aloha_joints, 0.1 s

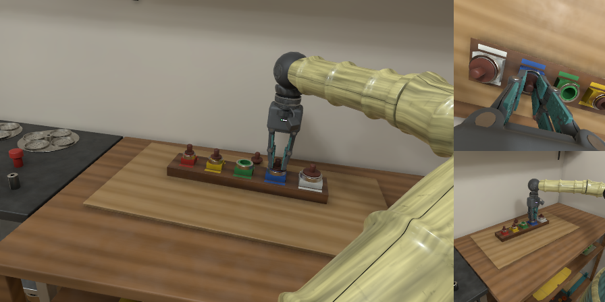R joints 128 46 57 89 -65 -87 36, 801 -338 92, 0 0 -100, 4 100 0, 22. Torso joints 413. Base. Camera 15 -314 461, 90 13 -42, 18 -98 7
[2.226, 0.811, 0.986, 1.545, -1.134, -1.515, 0.631, 0.20, 0.413, 0.000, 0.000, 0.000]

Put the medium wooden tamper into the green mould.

[2.242, 0.804, 0.994, 1.529, -1.122, -1.538, 0.624, 0.20, 0.412, 0.000, 0.000, 0.000]
